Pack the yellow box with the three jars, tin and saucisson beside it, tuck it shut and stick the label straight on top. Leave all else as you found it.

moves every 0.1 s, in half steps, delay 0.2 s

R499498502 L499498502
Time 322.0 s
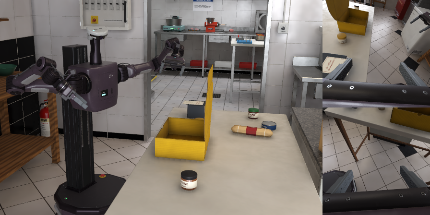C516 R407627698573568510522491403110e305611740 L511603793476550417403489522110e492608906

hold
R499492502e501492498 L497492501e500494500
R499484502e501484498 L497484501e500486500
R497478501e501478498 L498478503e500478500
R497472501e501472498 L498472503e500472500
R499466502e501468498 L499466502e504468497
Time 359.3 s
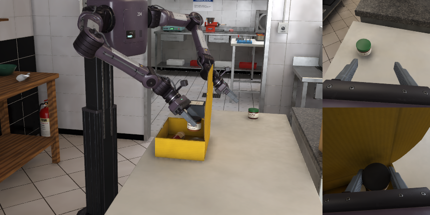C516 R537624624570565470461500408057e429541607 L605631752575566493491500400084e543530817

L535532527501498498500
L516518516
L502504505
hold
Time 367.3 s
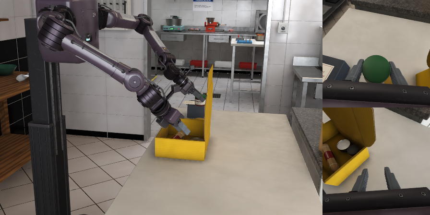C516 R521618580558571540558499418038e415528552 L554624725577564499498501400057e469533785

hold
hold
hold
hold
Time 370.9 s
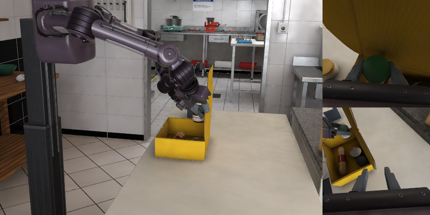C516 R538599587539573556582501442038e435520559 L547629666577564501501500400057e481550741

L502564501
L496550503
L495538502
L496528503
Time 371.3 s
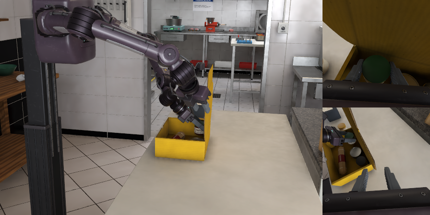C516 R538599587539573556582501442038e435520559 L549644666577564501501500400057e480554734

L498522503500500500510
L498512503500500500508
hold
hold
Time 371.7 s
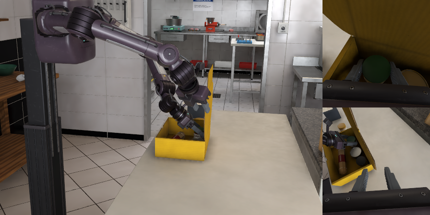C516 R538599587539573556582501442038e435520559 L549650666577564501501500400057e479557730

hold
hold
L496494503
L494478503
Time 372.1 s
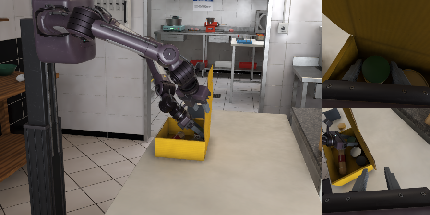C516 R538599587539573556582501442038e435520559 L549650666577564501501500400065e478558730

L489456503
L480432503
L473418508500500500518
L471426532501502503500
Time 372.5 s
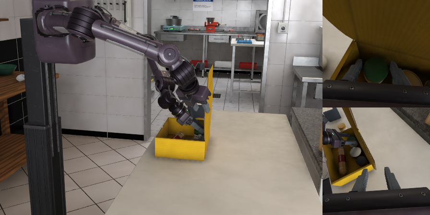C516 R538599587539573556582501442038e435520559 L547644666577564501501500400065e479556733

L475444561501504507500
L483470587500506509500
L489494602501508510500
L491506605500510512500
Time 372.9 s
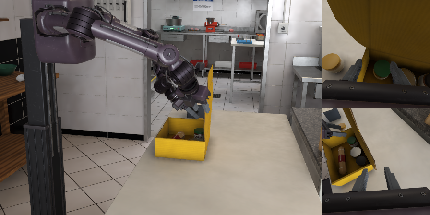C516 R537599586539573556582501442038e435520559 L541629674575567499498500400066e480550747

L493512602500510512500
L492522596500510512500
L492530587501510510500
L493528570501508507500
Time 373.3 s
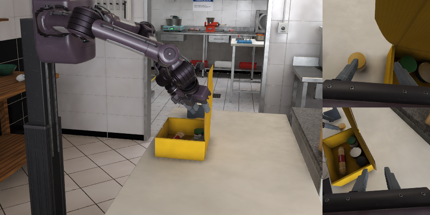C516 R538599587539573556582501442038e435520559 L540631694569572494492500400083e474541767

L496522548502504505500
L495512525
hold
hold
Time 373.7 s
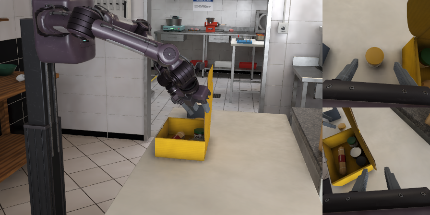C516 R538599587539573556582501442038e435520559 L539637710564576491486500401083e469539776

hold
L513514498
L529534498e525512464
L540546495e529520452
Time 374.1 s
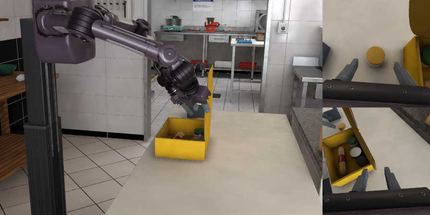C516 R538599587539573556582501442038e435520559 L539638710564576491486500401083e468539776

L545550493e523532451
L535546495
L525530496
L513512498
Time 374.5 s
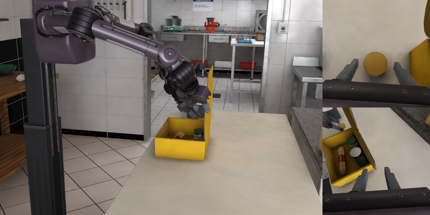C516 R538599587539573556582501442038e435520559 L547647709564577492486501401083e473543768

hold
L496498503
L498498503500500500460
L499500502500500500460
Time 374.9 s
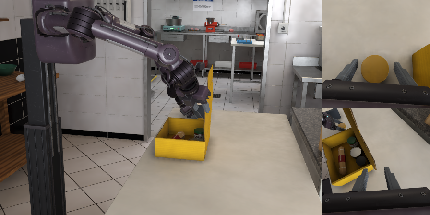C516 R537599587539573556582501442038e435520559 L551651708564576491486500401083e474546764

L498498499500500500460
hold
L497498501500500500460
L498498503500500500460
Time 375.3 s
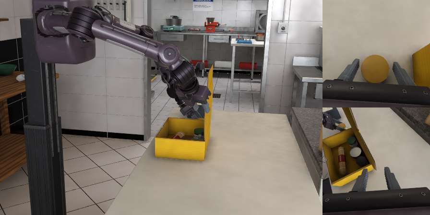C516 R538599587539573556582501442038e435520559 L551652709564577492486500401078e474546764

L497498501500500500490
L497498501500500500490
L497496501498500499490
L497478501
L497456496
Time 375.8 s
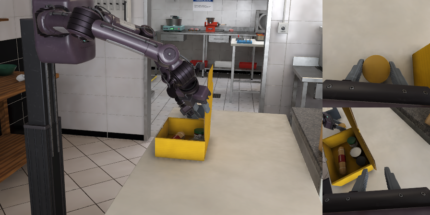C516 R538599587539573556582501442038e435520559 L551651709564577492486501401057e474546764

L491438479500502500500
L481428460
L476422445
L475426435
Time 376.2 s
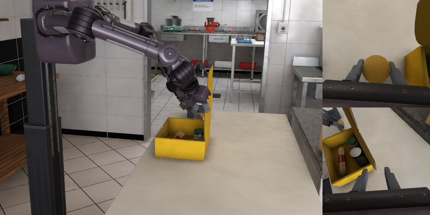C516 R538599587539573556582501442038e435520559 L550642705564577490485500401057e474543767

L472438427500502500500e520488468
L469452421e525494456
L466468414500502500500
L463484410
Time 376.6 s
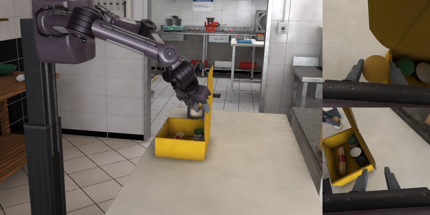C516 R538599587539573556582501442038e435520559 L544627691564577490484500401057e476538765

L463494408500502500500
L464496409
L464498409500502500500
L463498408
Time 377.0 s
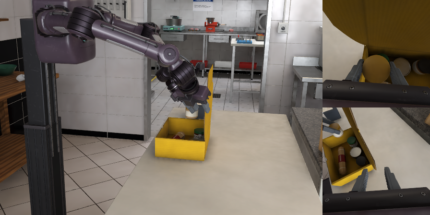C516 R538599587539573556582501442038e435520559 L537624670563577489483500401057e481541753

L462498409500502500500
L462496412
L463496415498502499500
L467498420
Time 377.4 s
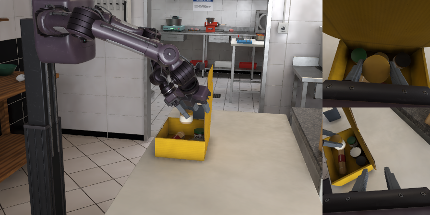C516 R538599587539573556582501442038e435520559 L530624652563577489482500402057e483547735

L474498437500502500500
L480496459500502500500
L487496481
hold
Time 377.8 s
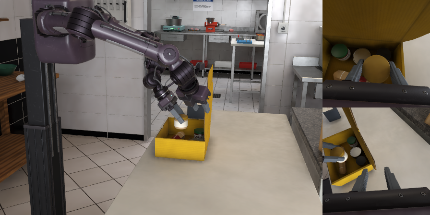C516 R538599586539573556582501442038e435520559 L523625633563577488480501402057e481551719

hold
hold
L499496502
hold
